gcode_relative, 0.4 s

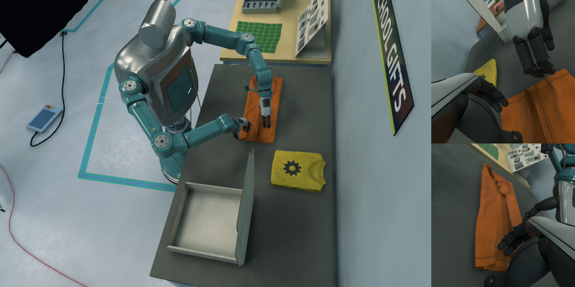R 518 -54 65, 0 0 -100, 24 97 0, 46, tips 15 16 124, 22 77 126, 4 77 126. L 595 59 75, -1 0 -100, -58 82 1, 46, tips 15 -16 124, 21 -78 126, 4 -78 125. Base. Camera 972 -782 1230, -38 43 -82, 86 50 -13

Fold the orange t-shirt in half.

T1 G91 G1 X-8.7 Y19.9 Z-11.0 A0.1 B0.0 C14.3 S45.8
T2 G91 G1 X31.6 Y-26.8 Z-18.2 A0.0 B0.1 C-8.9 S46.4
